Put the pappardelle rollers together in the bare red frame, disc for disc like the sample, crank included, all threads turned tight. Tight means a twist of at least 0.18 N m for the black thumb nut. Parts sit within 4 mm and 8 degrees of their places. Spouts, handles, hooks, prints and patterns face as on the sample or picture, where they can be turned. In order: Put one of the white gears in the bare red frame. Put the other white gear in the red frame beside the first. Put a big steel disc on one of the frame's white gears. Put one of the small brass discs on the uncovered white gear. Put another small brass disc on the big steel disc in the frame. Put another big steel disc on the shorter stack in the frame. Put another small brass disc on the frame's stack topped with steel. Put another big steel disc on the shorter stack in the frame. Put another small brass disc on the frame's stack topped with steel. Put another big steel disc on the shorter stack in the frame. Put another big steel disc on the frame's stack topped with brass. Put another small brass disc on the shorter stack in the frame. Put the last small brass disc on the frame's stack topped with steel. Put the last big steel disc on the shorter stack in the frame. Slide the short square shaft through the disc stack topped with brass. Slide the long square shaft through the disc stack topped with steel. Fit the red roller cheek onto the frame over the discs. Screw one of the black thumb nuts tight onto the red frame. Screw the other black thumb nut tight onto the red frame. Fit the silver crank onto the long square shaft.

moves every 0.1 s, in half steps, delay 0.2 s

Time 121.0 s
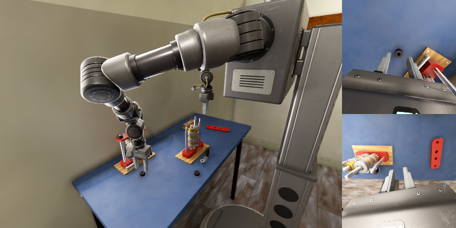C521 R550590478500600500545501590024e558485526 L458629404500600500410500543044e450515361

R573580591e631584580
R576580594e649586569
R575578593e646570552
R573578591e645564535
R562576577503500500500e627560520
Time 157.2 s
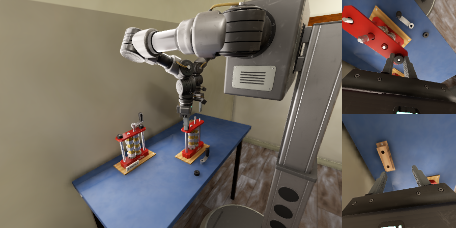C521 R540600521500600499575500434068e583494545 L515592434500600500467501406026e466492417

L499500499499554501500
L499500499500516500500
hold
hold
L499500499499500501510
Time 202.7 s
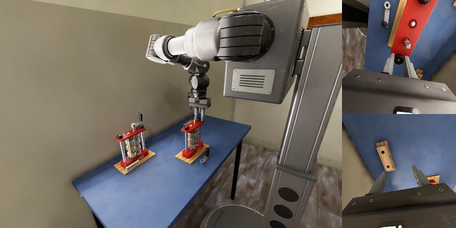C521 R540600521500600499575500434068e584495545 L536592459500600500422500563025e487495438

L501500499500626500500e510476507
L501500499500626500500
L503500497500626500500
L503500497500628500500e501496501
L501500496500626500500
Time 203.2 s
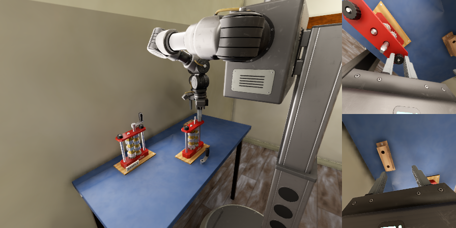C521 R540600521500600499575500434068e584495545 L536592460500600500519500598025e489489440

L501500496500626500500
L501500496500628500500e500500500
L501500496500626500500e494504497
L500500494500628500500
L500500494500626500500e494504497
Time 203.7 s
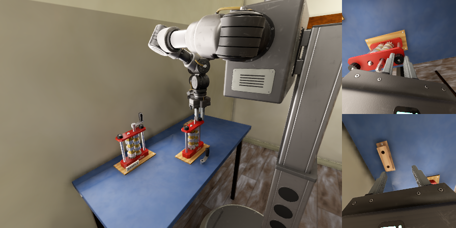C521 R540600521500600499575500434068e584495545 L537592460500600500598500518025e490488440

L500500494500626500500
L497500494500624500500
L497500494500628500500e499502499
L497500494500626500500e497508497
L496500496499626501500
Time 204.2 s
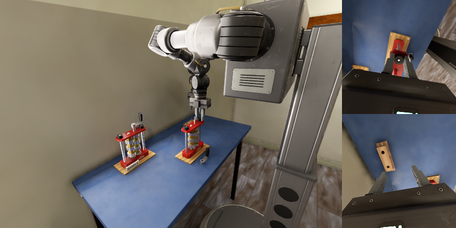C521 R540600521500600499575500434068e584495545 L537592460500600500570500429025e491487441

L497500497501626501500e500502500
L496500499501624501500e499506499
L496500499501626501500
L496500499501626501500
L496500499501600501500
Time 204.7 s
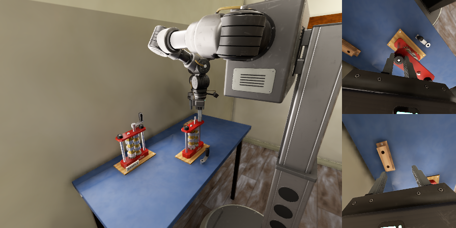C521 R540600521500600499575500434068e584495545 L537592459501600500469500405025e490488440

L497500500501554501500
hold
hold
hold
L497500500500500500510
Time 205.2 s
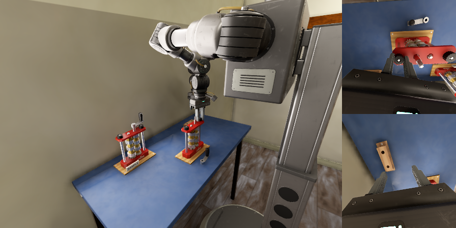C521 R540600521500600499575500434068e584495545 L537592459500600500416500445025e492485441

hold
hold
hold
L500498500501474501500
L500498500501428501500
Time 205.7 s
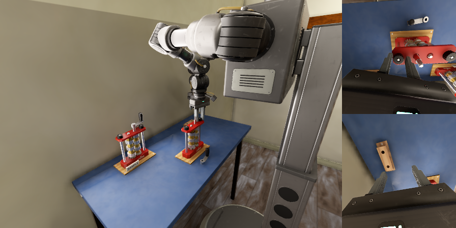C521 R540600521500600499575500434068e584495545 L536592459500600500416500445035e492485441

L501500499500392500500
L501502499500376500500
L500500500500376500500
L500500500500374500500
Re500502500 L500500500500372500500e490518493
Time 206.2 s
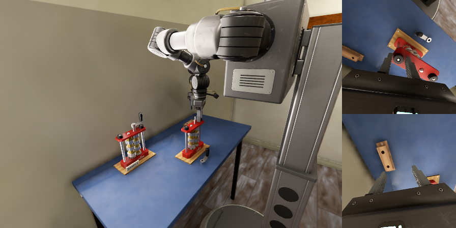C521 R540600521500600499575500434068e584495545 L537592459500600500475500403035e490489440

L500500500500374500500
L500500500500374500500
L500500500500374500500
L500500500500374500500
L501500499500374500500
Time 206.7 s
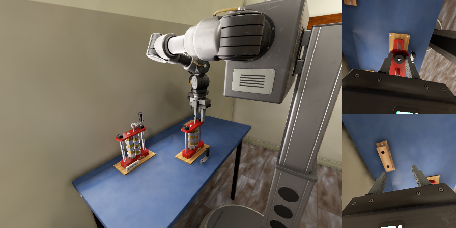C521 R540600521500600499575500434068e584495545 L537592459500600500574500433035e487494438

L501500499500374500500e500500500
L501500499500374500500e504488504
L500498500500374500500
L501500499500376500500e501498501
L500500500500374500500e501496501
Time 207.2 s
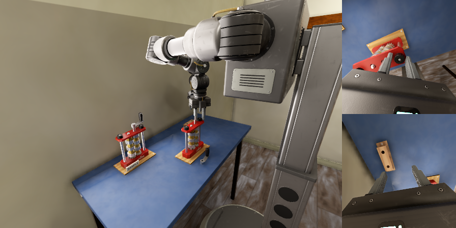C521 R540600521500600499575500434068e584495545 L537592459500600500594500534035e486497438

L500500500499374501500
L500500500499374499500e497510497
L500500500500376500500e503492503
L499500499500374500500
L501500499500374500500e500504500
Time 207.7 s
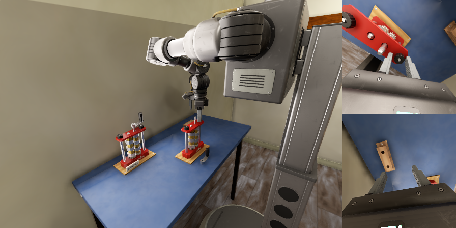C521 R540600521500600499575500434068e584495545 L537592459500600500514500599035e486498437

L500500500499374499500e501494501
L500498500500376500500
L500498500500400500500e500500500
L501500499500446500500
hold
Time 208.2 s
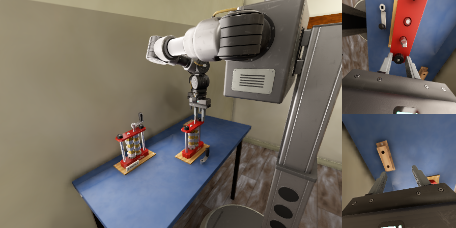C521 R540600521500600499575500434068e584495545 L537592459500600500420500559035e486497438

L500500500
hold
L500500500500502500480
hold
L500500500500500500500
hold
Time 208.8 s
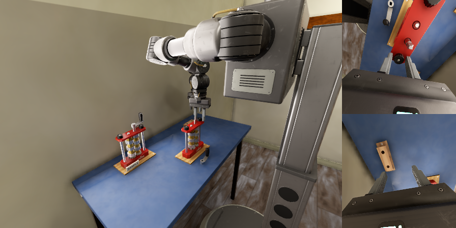C521 R540600521500600499575500434068e584495545 L537592459500600500412500548035e486497438

hold
hold
L500500500500508500500
L500500500500548500500
L500500500500592500500
L500500500500620500500
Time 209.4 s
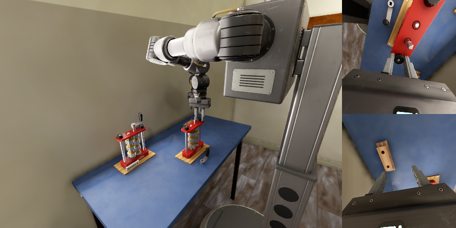C521 R540600521500600499575500434068e584495545 L537592459500600500413500549026e486497438

L501500499500626500500e509476508
L501500499500626500500
L501500499500626500500
L501500499500626500500e510478507
L500500497500626500500
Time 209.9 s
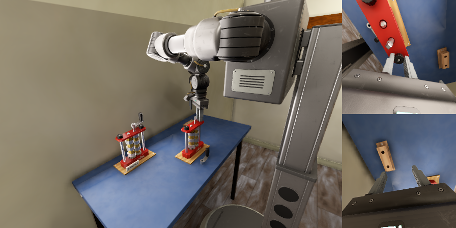C521 R540600521500600499575500434068e584495545 L536592459500600500499500600026e488492439

L500500497500626500500e514474508
L500500497500626500500e501492501
L500500497500626500500
L500500497500626500500
L500500497500626500500e494508497
